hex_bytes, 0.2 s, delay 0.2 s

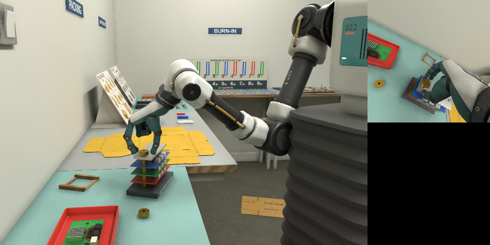R -106 261 815, 0 100 0, -98 0 21, 36, tips 15 21 124, 24 72 125, 6 73 125, -10 41 62, -21 39 56. Base. Camera 1190, 0 22 97, 100 0 0

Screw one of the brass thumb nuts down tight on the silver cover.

8028077FE7FB7F034FA1980780D80380080080080080080080180181280480080E800800800
